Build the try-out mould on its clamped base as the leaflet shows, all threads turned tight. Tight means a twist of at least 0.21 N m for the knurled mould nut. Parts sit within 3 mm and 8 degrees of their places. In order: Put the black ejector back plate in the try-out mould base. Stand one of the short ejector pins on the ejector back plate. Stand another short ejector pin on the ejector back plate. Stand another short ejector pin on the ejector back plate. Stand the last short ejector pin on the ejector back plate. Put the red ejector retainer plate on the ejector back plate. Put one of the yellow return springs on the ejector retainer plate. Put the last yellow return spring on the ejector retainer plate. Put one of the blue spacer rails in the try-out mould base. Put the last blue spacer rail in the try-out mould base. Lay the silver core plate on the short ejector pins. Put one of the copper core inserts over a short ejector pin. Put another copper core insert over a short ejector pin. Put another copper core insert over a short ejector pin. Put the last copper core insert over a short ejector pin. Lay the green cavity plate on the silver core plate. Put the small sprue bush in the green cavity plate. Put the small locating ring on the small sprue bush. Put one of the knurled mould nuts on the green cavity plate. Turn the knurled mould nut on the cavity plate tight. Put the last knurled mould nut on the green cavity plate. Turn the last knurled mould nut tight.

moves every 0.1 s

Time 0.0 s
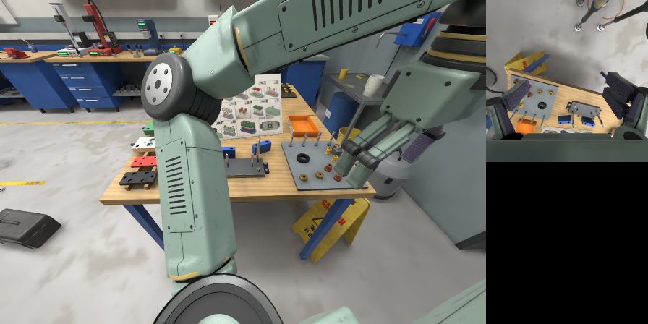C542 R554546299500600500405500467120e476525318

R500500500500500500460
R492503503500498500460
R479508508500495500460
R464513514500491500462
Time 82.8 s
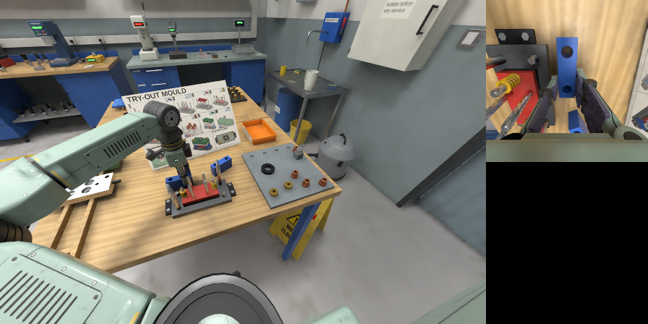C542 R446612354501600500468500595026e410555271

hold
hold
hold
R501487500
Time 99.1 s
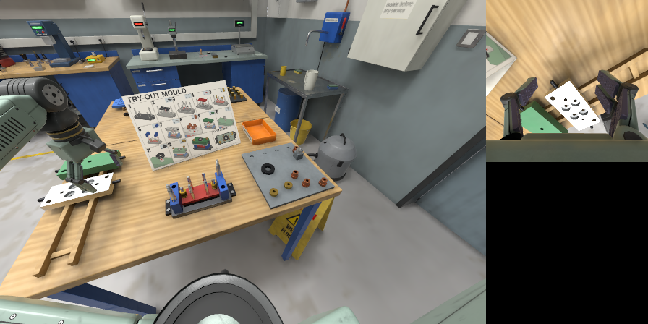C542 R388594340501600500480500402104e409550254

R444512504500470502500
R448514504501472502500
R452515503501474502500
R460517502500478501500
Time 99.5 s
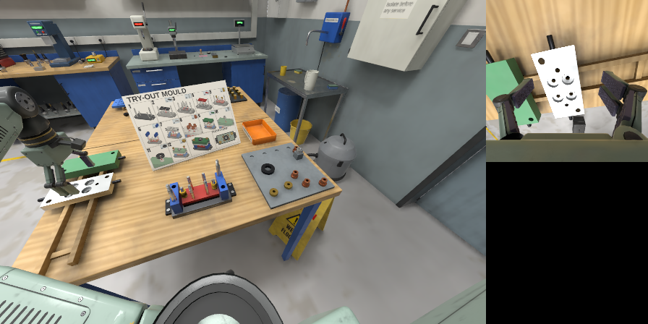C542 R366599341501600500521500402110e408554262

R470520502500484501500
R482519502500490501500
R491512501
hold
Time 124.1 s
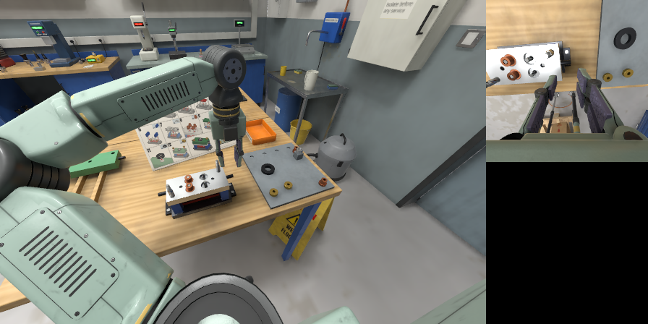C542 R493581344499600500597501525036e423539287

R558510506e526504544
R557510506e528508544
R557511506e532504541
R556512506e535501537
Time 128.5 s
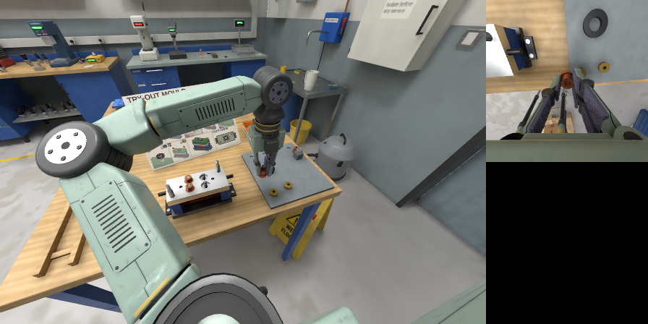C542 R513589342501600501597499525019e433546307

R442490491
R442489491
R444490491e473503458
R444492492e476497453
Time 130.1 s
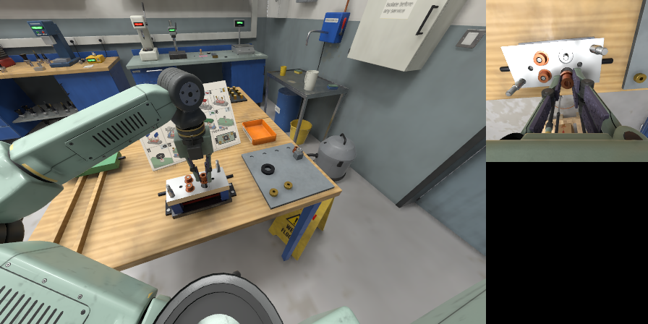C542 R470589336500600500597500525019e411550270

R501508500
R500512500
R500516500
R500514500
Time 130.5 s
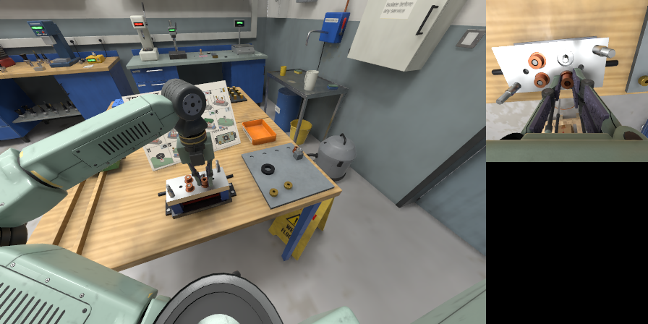C542 R470595336500600500597500525019e410552270

R500510500
R500505500
hold
hold
R500500500
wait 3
R500500500500500500510
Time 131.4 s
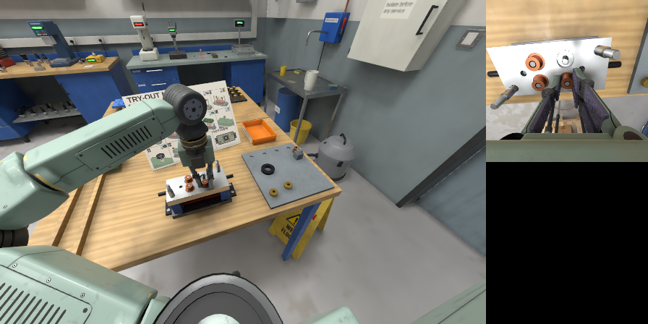C542 R470596336500600500597500525019e410553270

R500500500500500500507
hold
hold
R500495500
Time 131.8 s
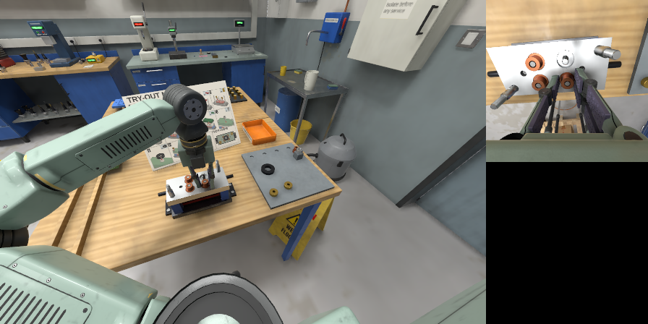C542 R470596336500600500597500525027e410553270

R500484500
R504472502
R512462508
R523463516500500500510
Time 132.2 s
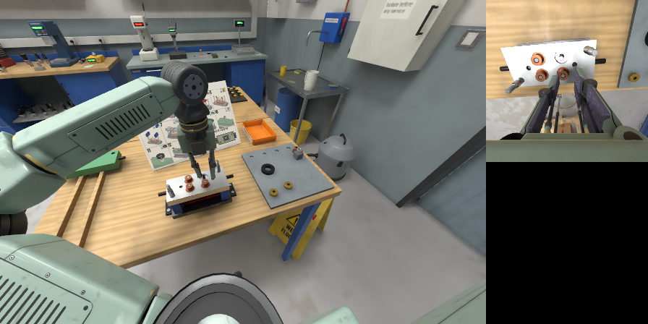C542 R473584338500600501597499525027e413548272

R535476526
R544491532
R548501534
R548506534500499500500
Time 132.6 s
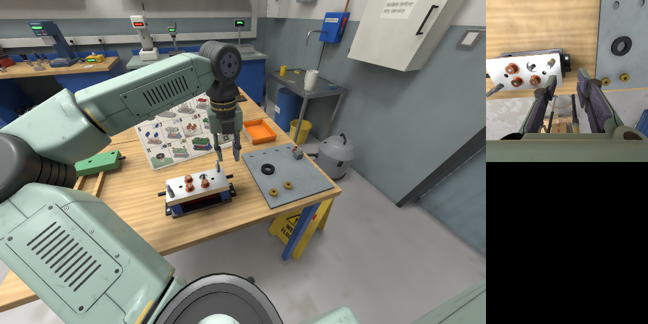C542 R491580350500600500597500525037e424539289

R549509535e534497546
R548511535e534507547
R548512535e535517549
R548513535e538516544
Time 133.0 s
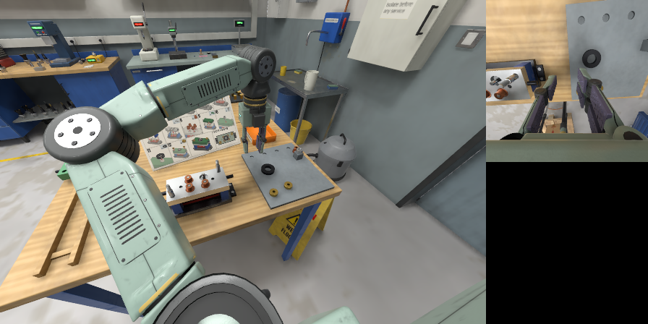C542 R511584365500600499597500526036e439541309

R547514534e541510537
R547514534
R547514534
R548515535
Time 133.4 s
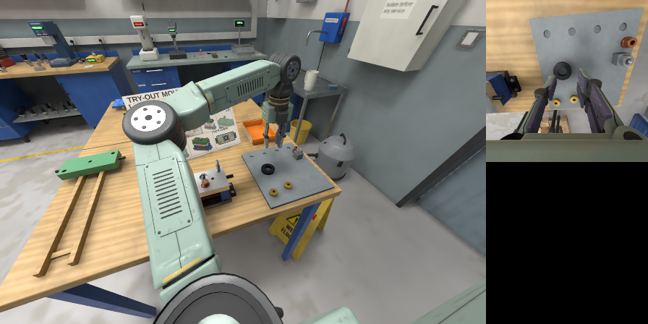C542 R530589379500600499597500526037e457544323

R548515535
R547515534
R545516532
R543517531
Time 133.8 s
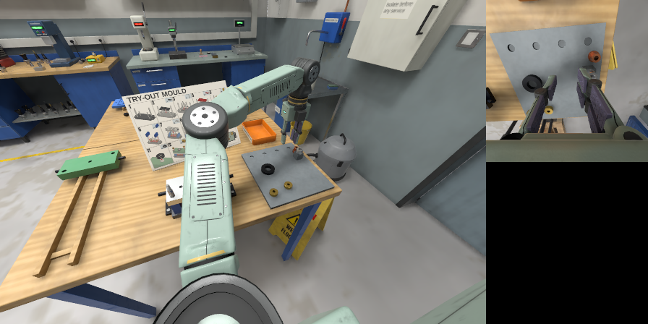C542 R549595392500600499597500526037e480549332

R539519528
R531520524
R523523518
R515521512
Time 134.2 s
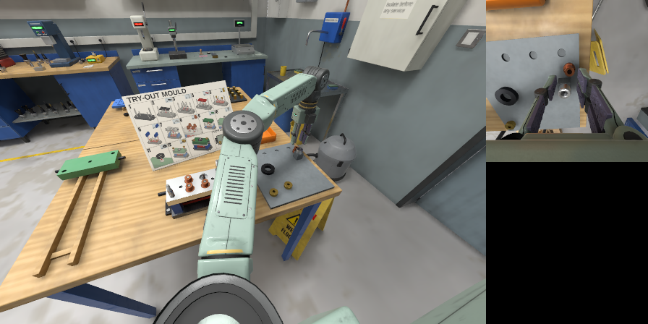C542 R561603401500600499597500526037e499555335

R506513506
hold
R499500500501499500500
R500500500
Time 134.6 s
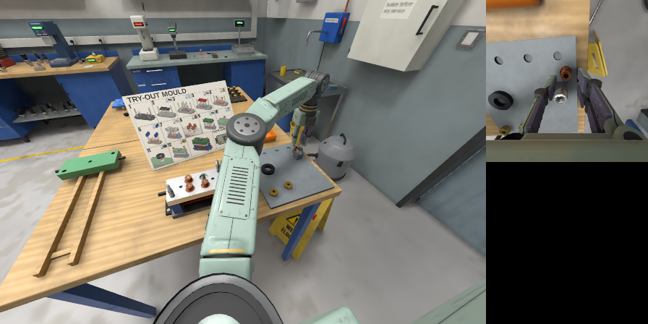C542 R562605401500600500596500527037e501557336

hold
R500503500
R499510499
R498517499
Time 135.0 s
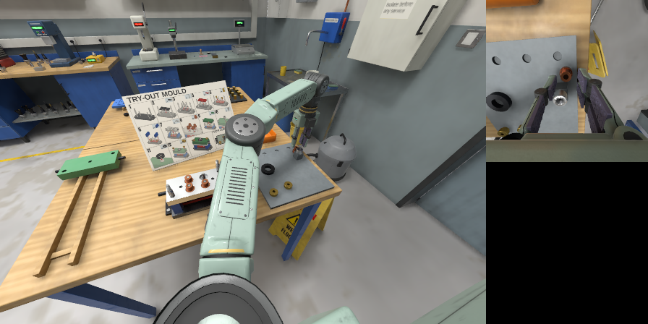C542 R562607401500600500596500527037e500557336

R498520499
R499518499500500500479
R500510500
hold
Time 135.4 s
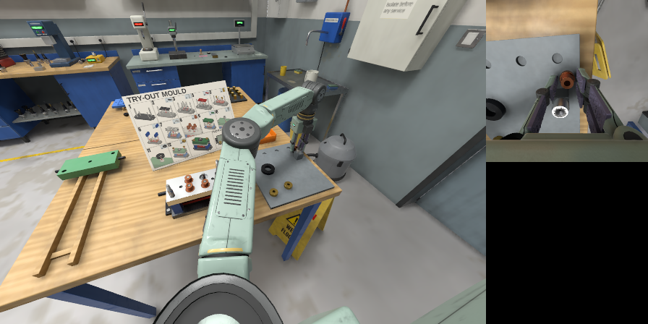C542 R562613401500600500596500527029e498560337

hold
R500500500
hold
hold
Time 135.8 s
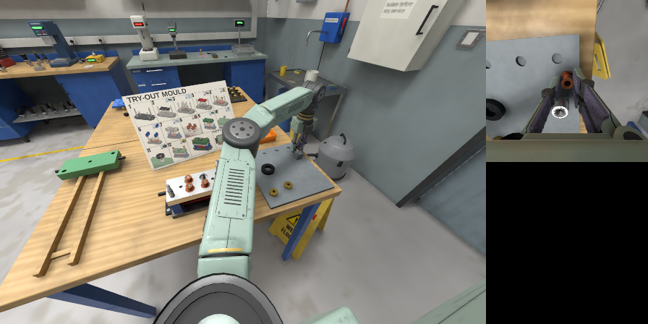C542 R562613401500600500596500527020e498560337

R500488500500500500495
R499474499
R494460496
R486455491
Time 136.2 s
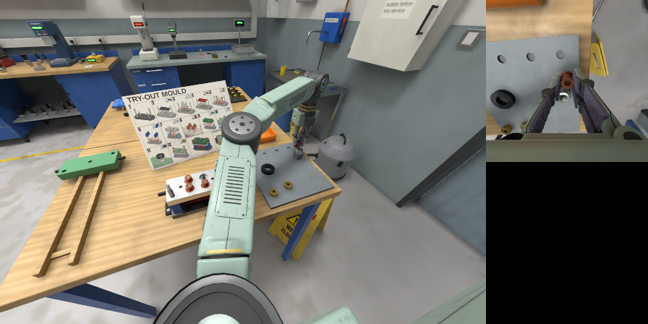C542 R560602400500600501596500527019e498556336

R474457485
R465465479
R458475475e450478488
R454481473
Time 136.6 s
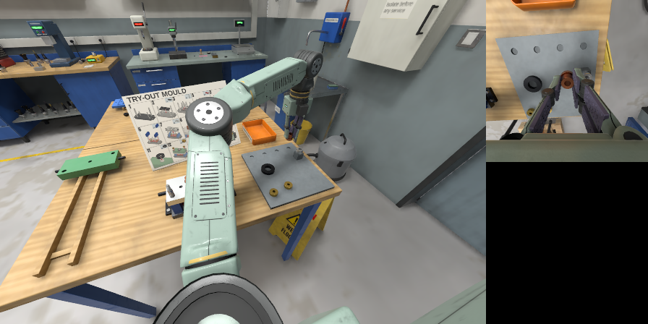C542 R545588391500600502596499527019e482546332

R452486471
R451489471
R450490470498501500500
R451490470
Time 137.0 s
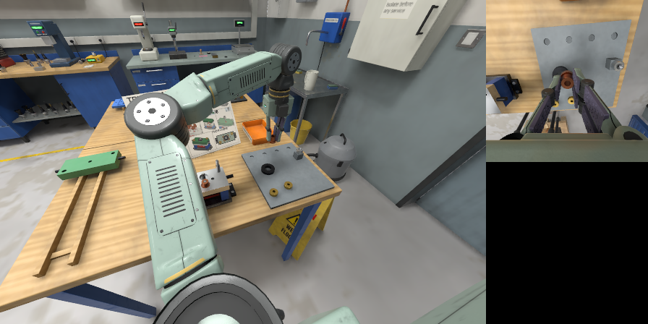C542 R525584379501600501597499526019e460541323

R451490471
R450490471
R450490470
R451490470
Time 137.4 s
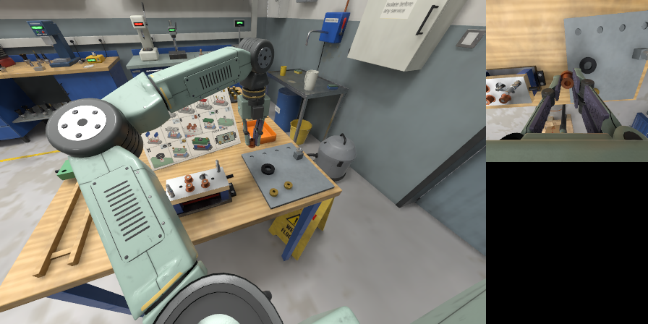C542 R505580367501600501597499526019e441538309

R451490471e463502464
R451490471e465504463
R450491471e467505461
R452493472e471506461
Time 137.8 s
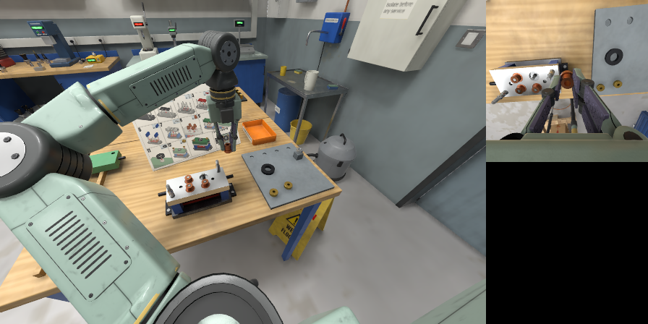C542 R485576355501600501597499526019e427539294

R456499474e474510464
R459506475
R467516481
R475523486
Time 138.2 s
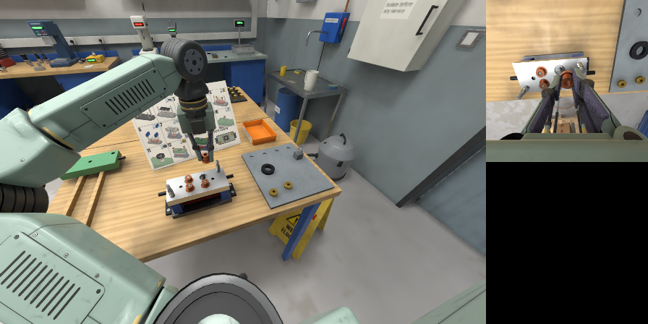C542 R470580346501600500597499526019e417544279

R485527491
R493526495500501500500
R498515499
R499505500
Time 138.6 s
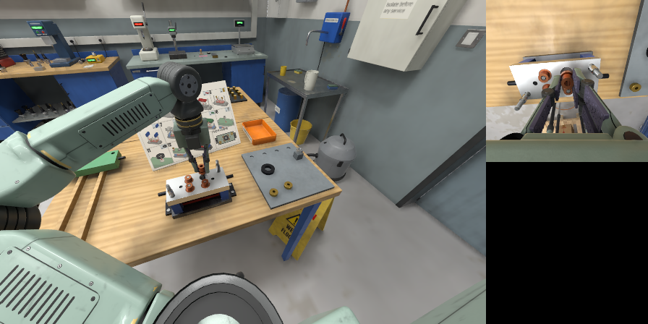C542 R467588344501600500597499525019e413550275

hold
hold
R500503499
R500505498
R500507499
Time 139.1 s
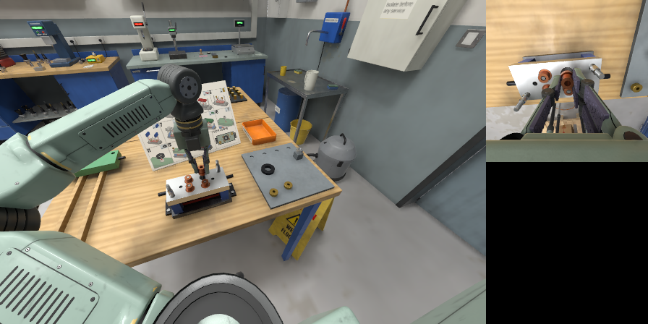C542 R467589344500600500597500525019e412550275

R500508500
R500512500
R500515500
R500514500
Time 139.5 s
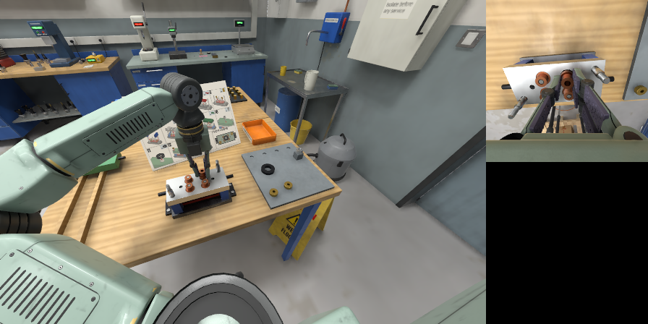C542 R467594344500600500597500525019e412552274

R500510500
hold
hold
R500501500
hold
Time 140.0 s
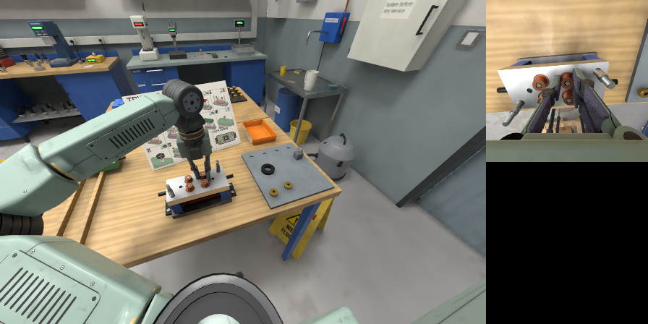C542 R467596344500600500597500525019e411553274

R500501500500500500510
R500501500500500500507
hold
hold
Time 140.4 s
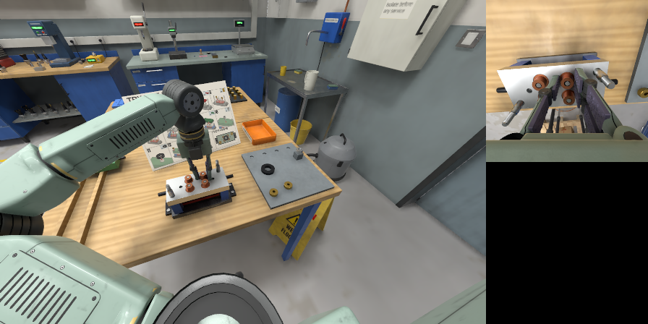C542 R467596344500600500597500525026e411553274

R500499500
R500489500
R498476500500501500540
R488464502500509500540
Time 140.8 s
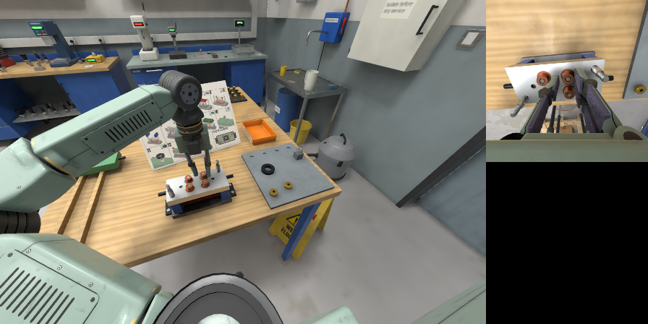C542 R466590344500600500597500523029e412551274

R476460504500518500540e503486494
R465466507500526500540e502487490
R460476507500530501540e501489489
R464493507500527501540e499494489
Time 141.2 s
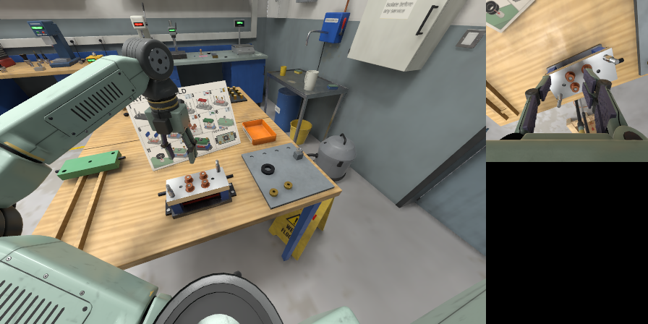C542 R452577347501600500599499487061e413547271

R475506505500519501540e497502492
R486509503500511501540e497505496
R495504501500504500536
hold
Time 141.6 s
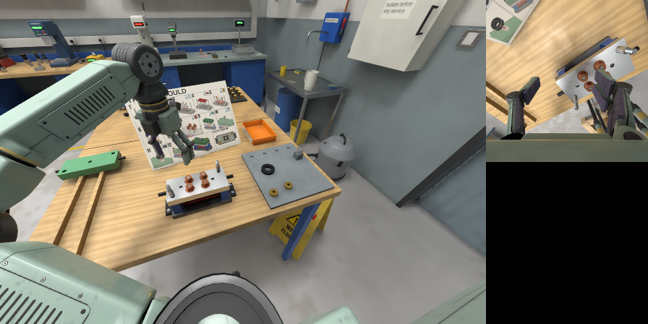C542 R447580348501600500596499473096e412548269

hold
hold
B500501500
B503506500
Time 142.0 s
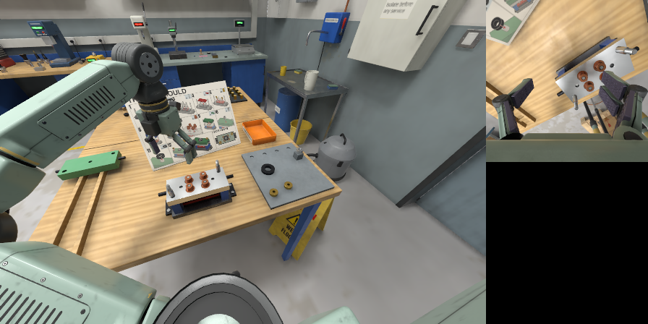C542 R447580348500600500596500473110e412548269

B508515500
B514524500
R498501500500500500500 B518532501
B520536501
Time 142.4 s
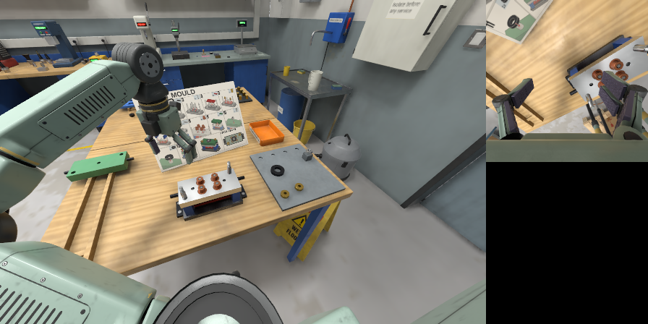C542 R447580347500600500596500473110e414547269

B520536501
B518531500
B514525500
B509516500
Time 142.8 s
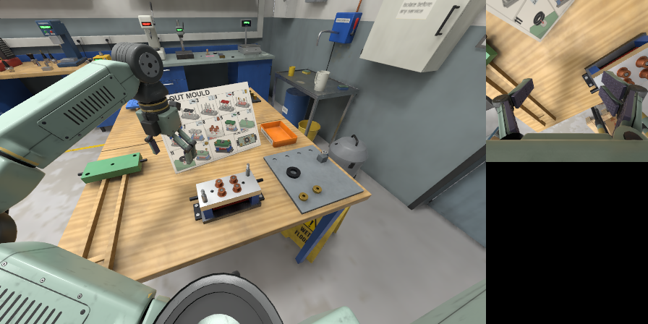C542 R447580347500600500596500473110e413547269

hold
hold
hold
hold
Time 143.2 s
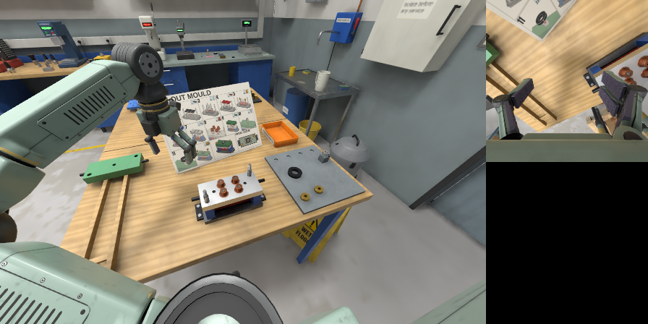C542 R447580347500600500596500473110e412547269

hold
hold
hold
R487501504500505500500
R472505508500510500500e499501496
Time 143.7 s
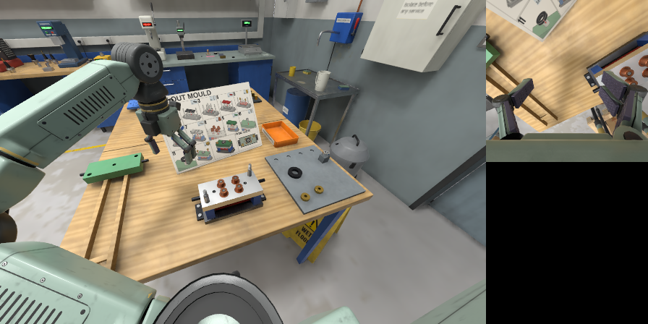C542 R445580348500600500596500471110e412548269

R457510512500515500500e499500495
R449512515500518500500e498504498
R445512516500519500500e497510503
R444513517501519501500e499505504
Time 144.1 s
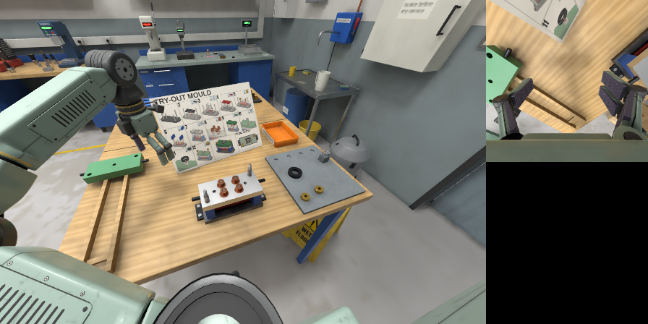C542 R426584354501600499586499449110e411550269

R444514516501520501500e500503507
R444512516501520501500
R444513517500520501500
R444514517500519501500
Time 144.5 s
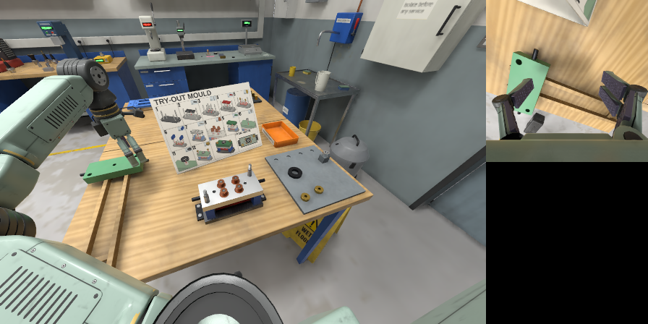C542 R402590360501600499568499427110e411553274

R447514516501519501500
R450514515501518502500
R453516514501517502500
R458519513501515502500
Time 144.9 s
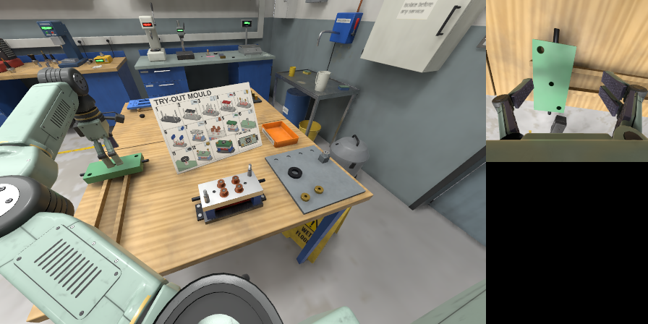C542 R381596367501600500547499412110e415557286

R469521510501511502500
R479520507500507501500
R489513504500504501500
hold
